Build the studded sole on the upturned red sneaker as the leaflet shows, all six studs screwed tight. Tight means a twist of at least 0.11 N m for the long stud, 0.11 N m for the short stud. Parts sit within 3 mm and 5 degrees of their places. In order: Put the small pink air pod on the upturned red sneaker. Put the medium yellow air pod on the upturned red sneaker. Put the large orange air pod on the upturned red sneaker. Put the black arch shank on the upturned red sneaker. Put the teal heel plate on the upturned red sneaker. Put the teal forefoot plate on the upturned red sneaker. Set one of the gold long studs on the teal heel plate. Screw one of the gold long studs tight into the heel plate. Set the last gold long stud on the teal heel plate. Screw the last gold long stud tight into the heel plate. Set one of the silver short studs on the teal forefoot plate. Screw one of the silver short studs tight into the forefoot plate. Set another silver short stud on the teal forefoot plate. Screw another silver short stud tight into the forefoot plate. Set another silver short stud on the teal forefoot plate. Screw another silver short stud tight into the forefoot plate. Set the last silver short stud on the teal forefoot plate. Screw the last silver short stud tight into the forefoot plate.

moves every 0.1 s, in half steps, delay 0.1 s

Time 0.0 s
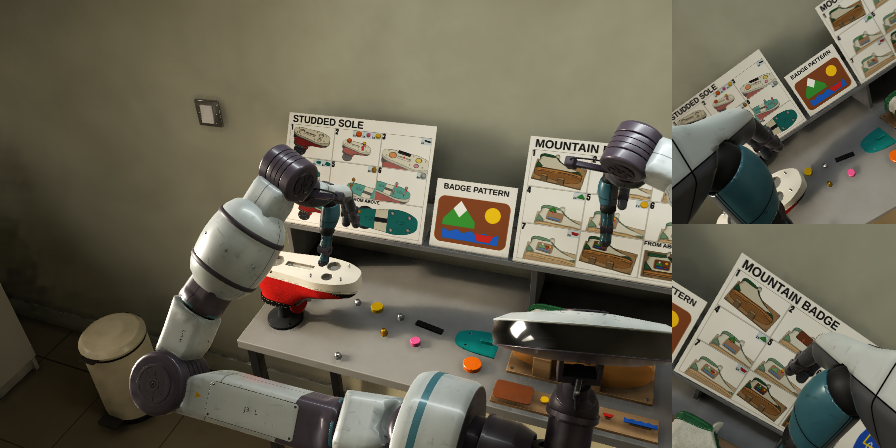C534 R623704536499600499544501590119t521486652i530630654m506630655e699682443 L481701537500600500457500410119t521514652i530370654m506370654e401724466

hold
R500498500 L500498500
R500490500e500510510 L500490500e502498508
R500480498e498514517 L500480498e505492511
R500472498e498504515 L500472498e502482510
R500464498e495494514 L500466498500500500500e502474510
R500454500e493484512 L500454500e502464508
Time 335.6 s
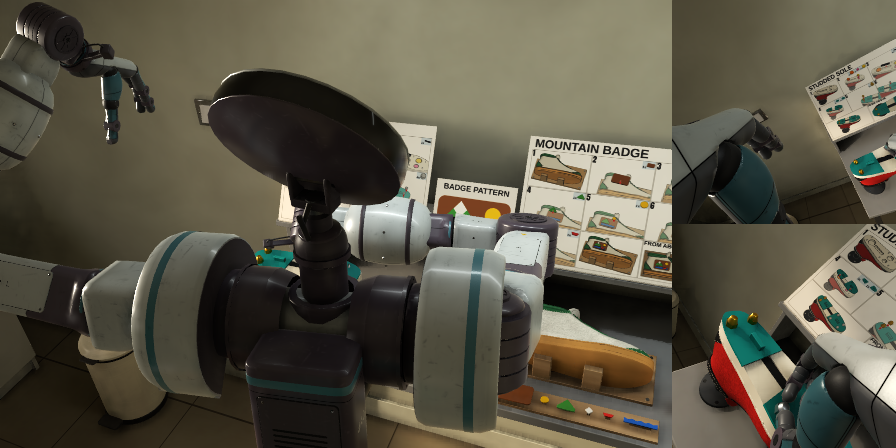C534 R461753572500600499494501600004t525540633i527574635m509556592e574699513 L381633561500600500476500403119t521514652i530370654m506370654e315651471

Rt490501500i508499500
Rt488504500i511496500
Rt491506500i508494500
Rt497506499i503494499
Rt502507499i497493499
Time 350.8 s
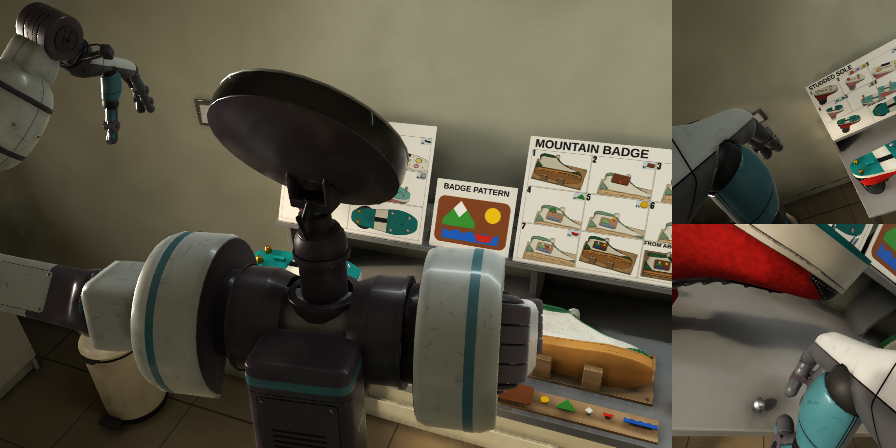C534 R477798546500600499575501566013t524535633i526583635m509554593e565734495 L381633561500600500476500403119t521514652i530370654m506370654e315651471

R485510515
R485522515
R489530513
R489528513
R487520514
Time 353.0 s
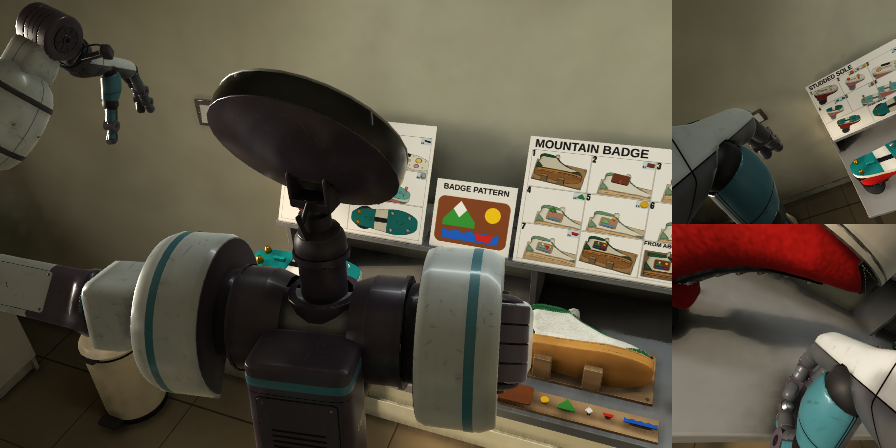C534 R472805551499600500575500566003t524540633i527574634m509554589e559736495 L381633561500600500476500403119t521514652i530370654m506370654e315651471

Rm500500496
Rt501505498i501495498m500500496
R502498499i501494498m500500496
R505488493503500501500e512492505
R510474485504498503500t500506498m500500497
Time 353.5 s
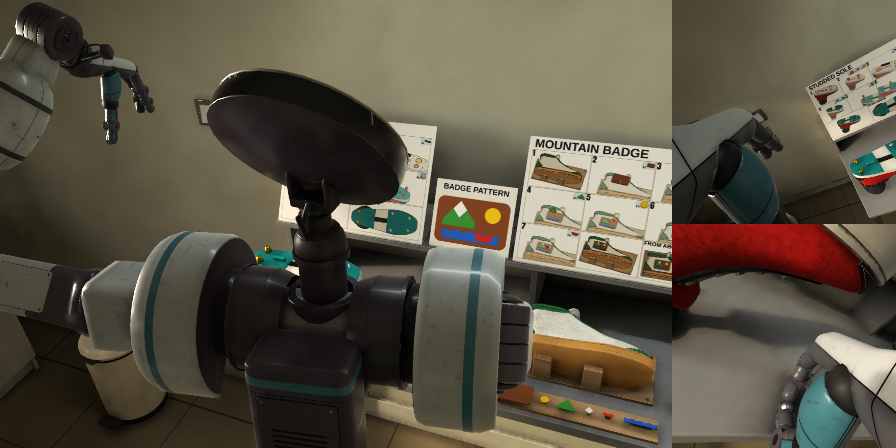C534 R472805551499600500575500566003t524541633i527573635m509554583e559736495 L381633561500600500476500403119t521514652i530370654m506370654e315651471

R521448475506492506500
R534424466508488507500m500501498
R546402471508480507500e589456497
R555392484504472507500e601434502
R558388507499464503500e606416506
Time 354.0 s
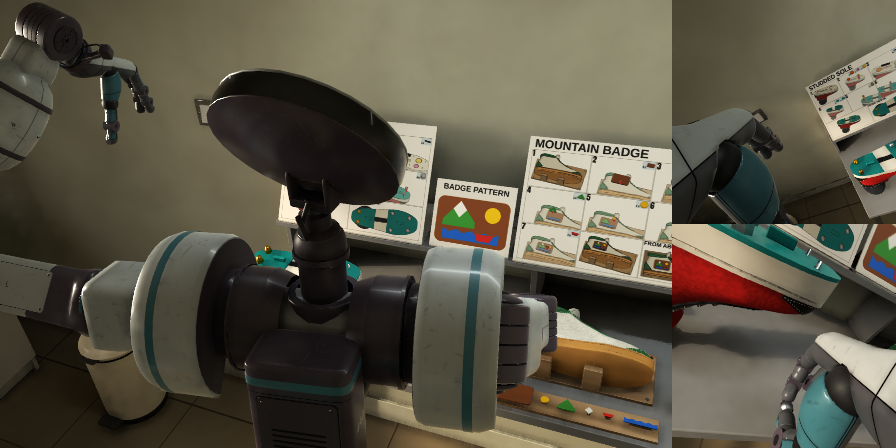C534 R479789545494600507569499573003t524541633i527573636m509555580e575730494 L381633561500600500476500403119t521514652i530370654m506370654e315651471

R559390525497456499500e602406504
R555392538498450496500e599398503
R549394548497446495500e590394499
R532406555495442496500e570402498
R515420565497442495500e549410503
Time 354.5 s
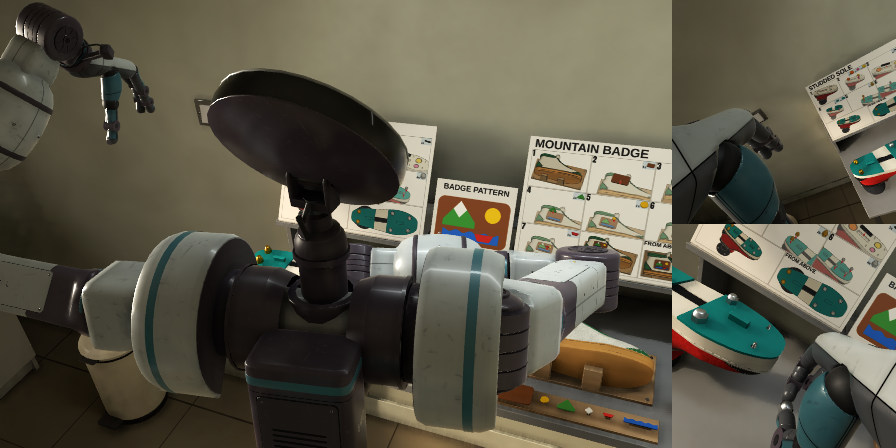C534 R493760551493600504533499594003t524541633i527573636m509555579e601705495 L381633562500600500476500403119t521514652i530370654m506370654e315651471

R493444570498442496500e525428512
R475460575498442496500
R464478576500442496500
R460492572501444497500
R464508556502452499500
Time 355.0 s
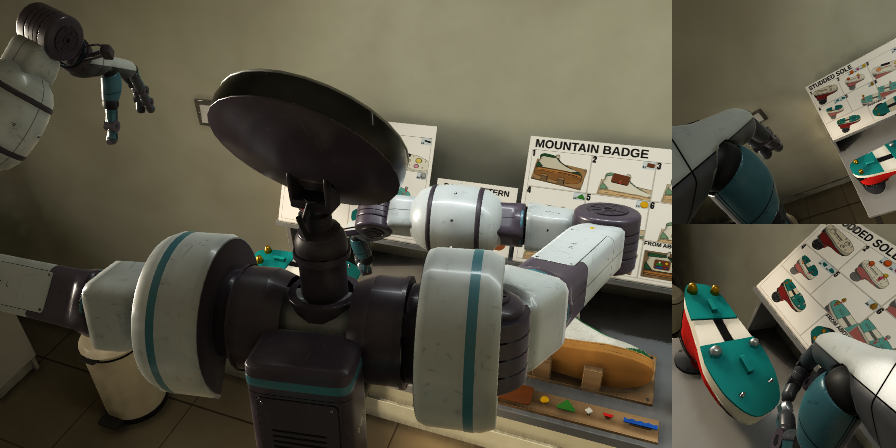C534 R491746569498600499480501598003t524541633i527573636m509555579e605687500 L381633561500600500476500403119t521514652i530370654m506370654e315651471

R472516540502460499500t502505498m500501499e482488517
R481518524503472501500e488492511
R490512515503484501500
R497508506
R499502503501498502500
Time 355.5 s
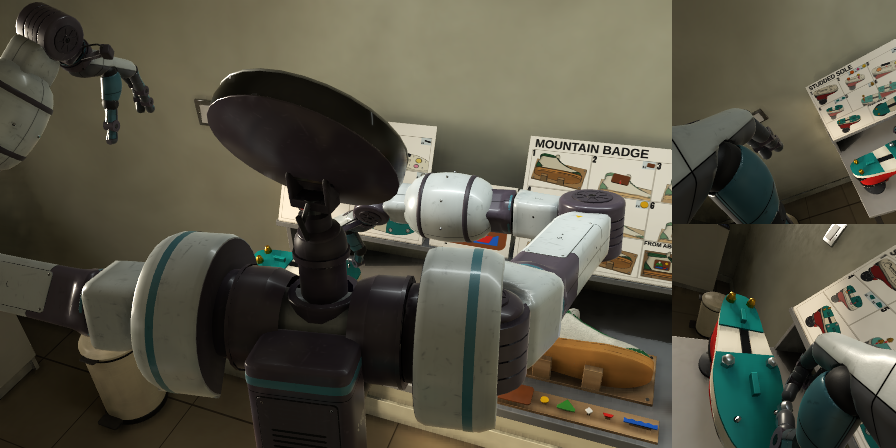C534 R485750579501600500450500587003t524541633i527573636m509556579e600684504 L381633561500600500476500403119t521514652i530370654m506370654e315651471

R500500500
hold
hold
R498506501
R498512501
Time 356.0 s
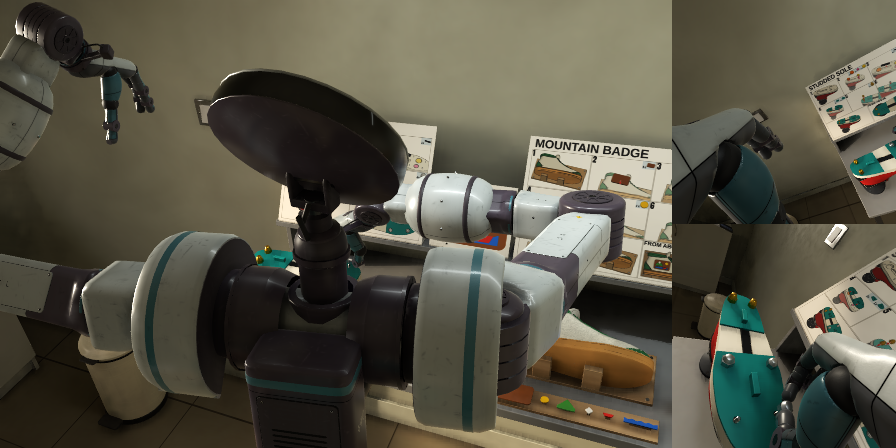C534 R484750579500600500449500586003t524541633i527573636m509556578e601684504 L381633561500600500476500403119t521514652i530370654m506370654e315651471

R498514501
R500512500
R500508500
R501506502
R500504500
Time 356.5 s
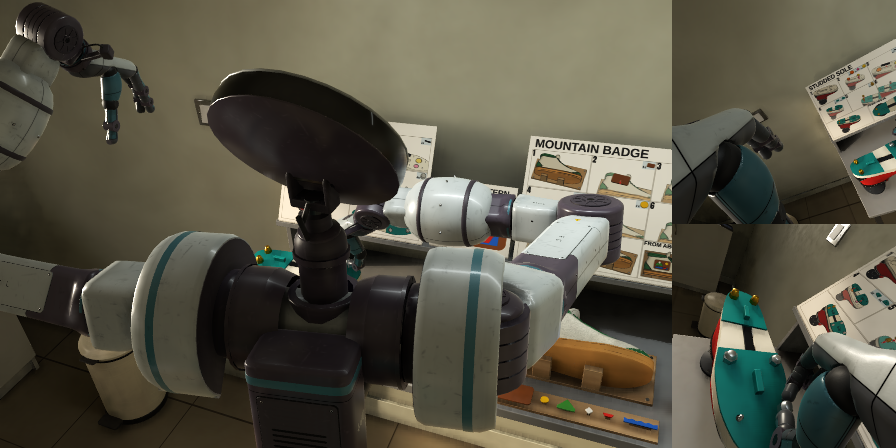C534 R484752579500600500449500586003t524541633i527573636m509556578e600686504 L381633561500600500476500403119t521514652i530370654m506370654e315651471

R501504497
hold
R500504500
R498504501
R500504500
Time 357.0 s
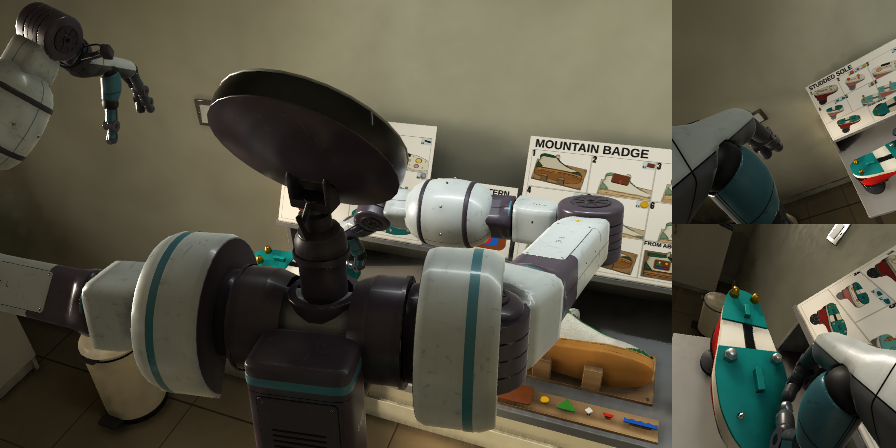C534 R484753579500600500449500586003t525541633i527573636m509556578e600686504 L381633561500600500476500403119t521514652i530370654m506370654e315651471

R500504500
hold
hold
R500500500
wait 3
R500502500500504500500t501503499i500496498
R500502500500508500500t500501500i500499500
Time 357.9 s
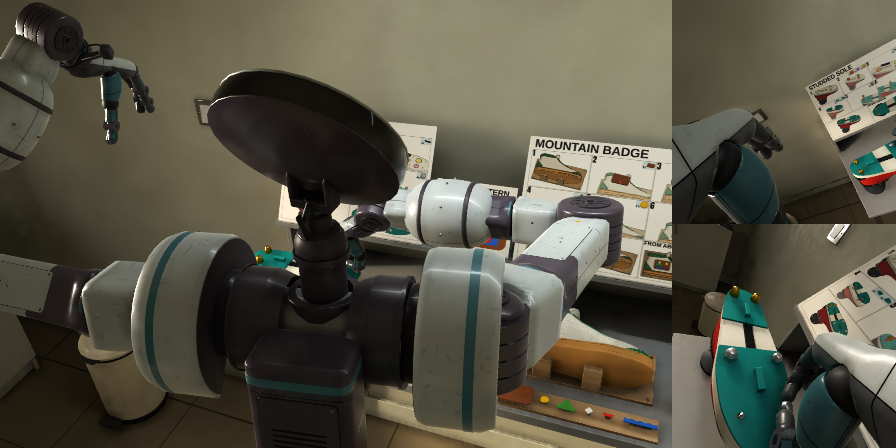C534 R484754579500600500450500586003t525541633i527573636m509556578e600686503 L381633561500600500476500403119t521514652i530370654m506370654e315651471

R500502500500508500500t500499500i500501500
R500500500500508500500
R500494500500502500500t500499500i500501500
R500486500499496498500t500499500i500501500
Rt500498500i500502500
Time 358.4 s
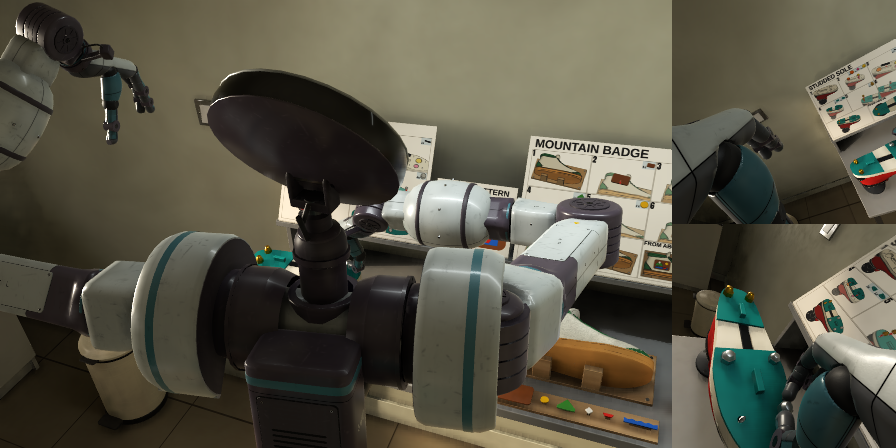C534 R484753579500600500454500589006t524539633i527574636m509556578e600687504 L381633561500600500476500403119t521514652i530370654m506370654e315651471

R500494500498498501500t500499500i499503500m500499504
Rt500501500m500500507
R500500500t500501500m500500507
Rt500503500i500497499m499499511
Rt500506500i501494499
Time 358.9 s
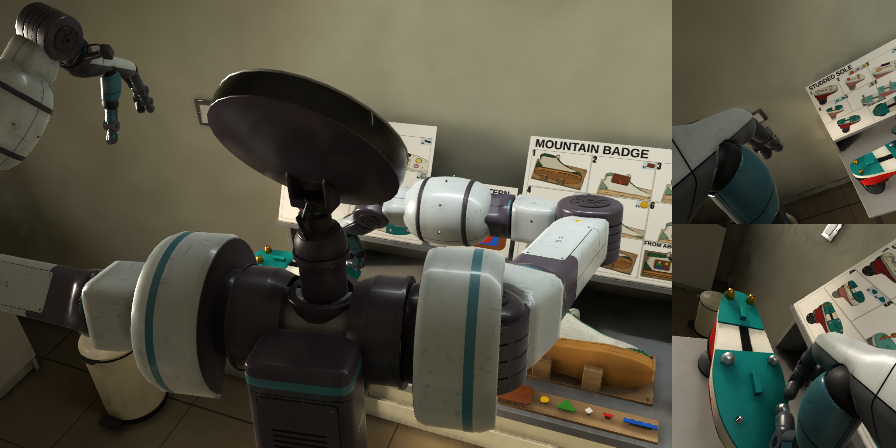C534 R484752579500600499452501588007t524539633i526577636m509555586e600686504 L381633561500600500476500403119t521514652i530370654m506370654e315651471

Rt500505500
Ri501495500
Rt500498500i500501500
Rt500500499i500498499m500500499
Rt500502498i500497498m501500496
Rt500504499i500496499
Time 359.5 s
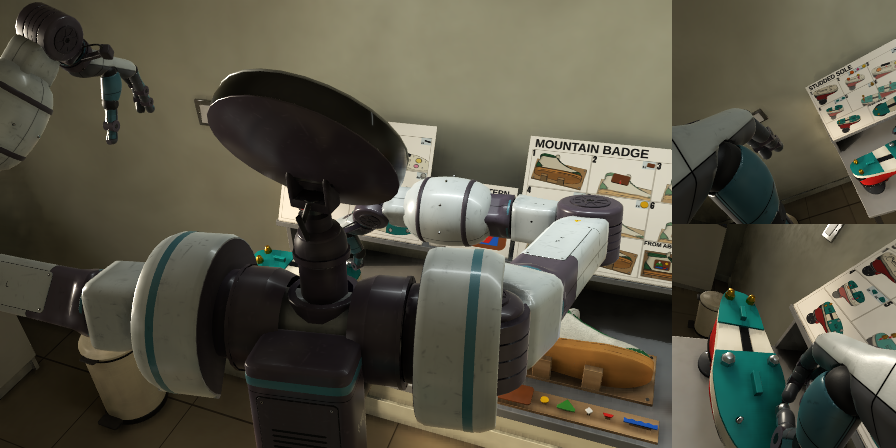C534 R484752579500600499452501588001t524542633i527572635m508554593e600686504 L381633561500600500476500403119t521514652i530370654m506370654e315651471

Rm500500496
Rm500500496
Rm500500496
Rt501503498m500500496
Rm500501497
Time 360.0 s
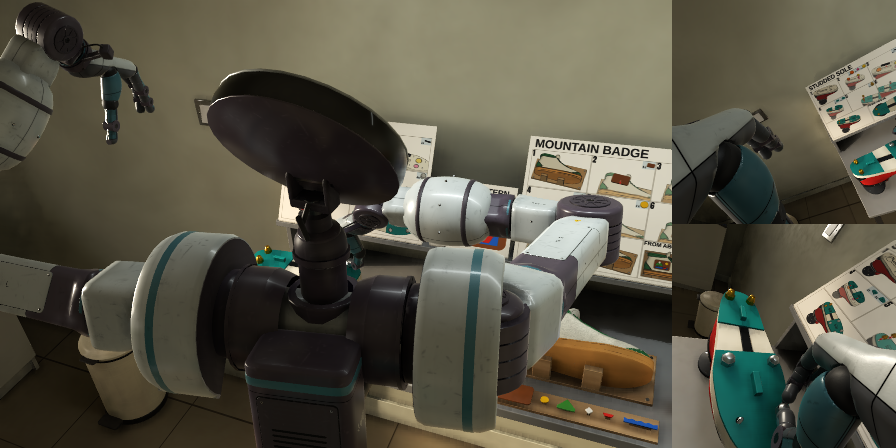C534 R484752579500600499452501588000t524542634i527572635m509554586e600686504 L381633561500600500476500403119t521514652i530370654m506370654e315651471

hold
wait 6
Rt500502499i500498499m500500502
Rt500496500i501504500m500500503
Rt498496500i502505500m500500504
Rt494497500i505503500m500500503
